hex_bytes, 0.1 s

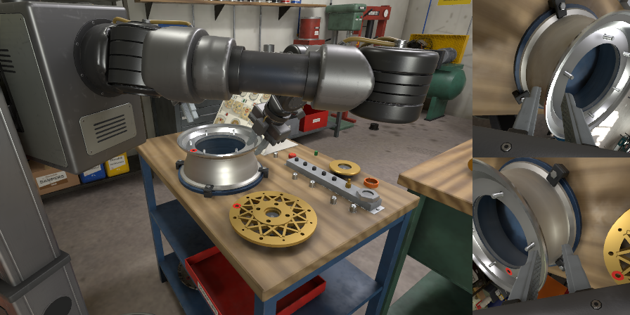R 51 322 751, -36 85 40, 57 53 -63, 27. L -164 312 999, 37 83 -41, 61 -55 -57, 27. Base. Camera 477, 0 43 90, 100 1 0

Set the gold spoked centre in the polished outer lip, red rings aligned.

7958F47F67307FD7F5FEF7F37E777F84C8226F0632800800800
